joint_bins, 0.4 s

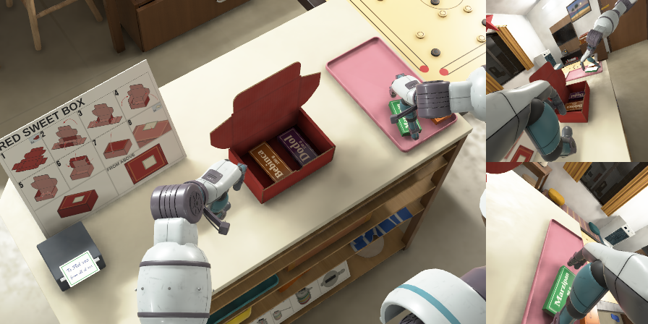R joints 80 62 -80 120 29 -83 79, 636 -325 38, -6 -17 -98, 94 -33 0, 119, tips 21 -18 150, 30 128 154, 5 132 154. L joints 47 60 -20 116 93 -67 -26, 606 260 190, 1 -20 -98, -50 85 -18, 16, tips 24 -33 133, 26 -84 136, 9 -54 93. Torso joints 487. Base. Camera -32 662 1627, 42 -29 -86, -55 -84 1

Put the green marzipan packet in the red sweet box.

127 127 128 125 127 131 127 243 128 131 129 128 126 129 128 126 128 128 128 128 128 128 128 128 33 128 128 128 128 128 128 128 128 128 128 128 128 128
